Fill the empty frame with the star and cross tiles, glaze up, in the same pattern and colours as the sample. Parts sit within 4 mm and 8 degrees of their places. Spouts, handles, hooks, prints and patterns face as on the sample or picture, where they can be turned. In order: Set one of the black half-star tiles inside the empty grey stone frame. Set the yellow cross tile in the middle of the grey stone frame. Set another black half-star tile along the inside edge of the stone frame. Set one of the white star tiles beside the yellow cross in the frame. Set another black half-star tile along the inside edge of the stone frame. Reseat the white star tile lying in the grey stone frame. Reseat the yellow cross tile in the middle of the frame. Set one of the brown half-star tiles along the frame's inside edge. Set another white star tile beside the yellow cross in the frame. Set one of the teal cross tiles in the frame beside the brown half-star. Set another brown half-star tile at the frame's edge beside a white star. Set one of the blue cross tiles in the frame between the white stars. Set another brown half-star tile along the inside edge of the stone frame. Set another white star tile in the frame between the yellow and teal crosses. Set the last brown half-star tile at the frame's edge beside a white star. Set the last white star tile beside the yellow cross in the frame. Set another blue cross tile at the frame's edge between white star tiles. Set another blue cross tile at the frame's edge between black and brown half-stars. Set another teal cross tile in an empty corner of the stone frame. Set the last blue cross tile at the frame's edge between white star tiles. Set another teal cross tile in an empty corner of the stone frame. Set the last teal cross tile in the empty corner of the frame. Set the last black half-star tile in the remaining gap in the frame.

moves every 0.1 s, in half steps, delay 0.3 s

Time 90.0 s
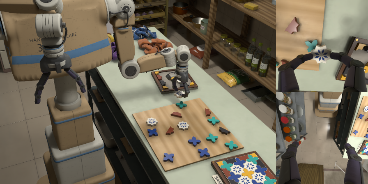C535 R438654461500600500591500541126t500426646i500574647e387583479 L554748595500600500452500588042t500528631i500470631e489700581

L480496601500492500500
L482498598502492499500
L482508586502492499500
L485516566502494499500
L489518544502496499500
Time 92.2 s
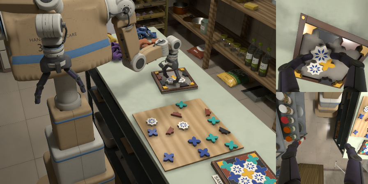C535 R438654461500600500591500541126t500426646i500574647e387583479 L547756637500600500440500580042t500528631i500470631e495698594

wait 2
L498498501t500496498i500506498
L498500501t500499500i500501500
L498498501t500502500i500498500
L498494501t500505500i500495503
L498490501t500505501
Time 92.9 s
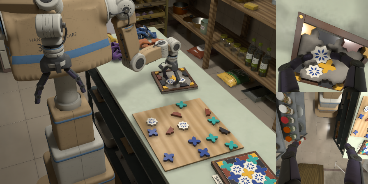C535 R438654461500600500591500541126t500426646i500574647e387583479 L547758637500600500440500580042t500528630i500470631e495699594

L498488501t500504502i500498502
L498480499
L498470494i500501499
L503466481
L506470463t500495497i500505497
L511480441
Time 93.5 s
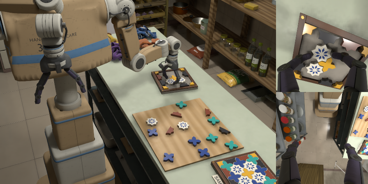C535 R438654461500600500591500541126t500426646i500574647e387583479 L547756637500600500440500580052t500534632i500466634e495699594

L513492420500502500500t500496498i500505498
L515496411i500504500
L514498409t500498500i500501500
L515498411i500502500
L515498411i500501500
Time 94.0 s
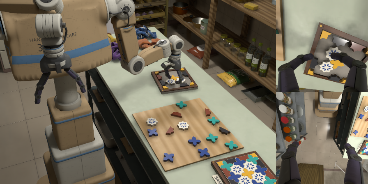C535 R438654461500600500591500541126t500426646i500574647e387583479 L550750624500600500441500581042t500529630i500470631e493699588

L514500409498502501500
L513506411
L509514427498502499500
L509518442
L504518463
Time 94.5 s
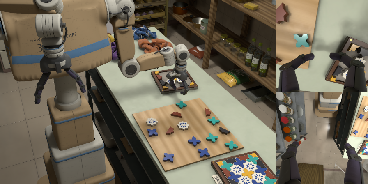C535 R438654461500600500591500541126t500426646i500574647e387583479 L554751599500600501441499581038t500527630i500473631e489700584

L502516479
L499514490
L499508498
L498504501
hold
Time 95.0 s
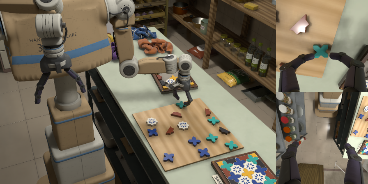C535 R438654461500600500591500541126t500426646i500574647e387583479 L557756585500600500442500582038t500527630i500473631e489700584

hold
hold
L499504502
L499508502t500496500i500505500
L499506502
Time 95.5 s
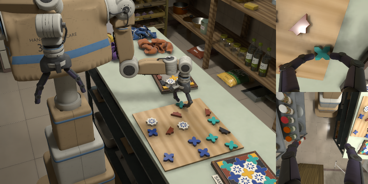C535 R438654461500600500591500541126t500426646i500574647e387583479 L557758584500600500442500582038t500527630i500473631e489700584

Lt500496500i500505500
L498498501t500497500i500505500
Li500505500
Lt500502500i500501500
L498496501t500500499i500503498
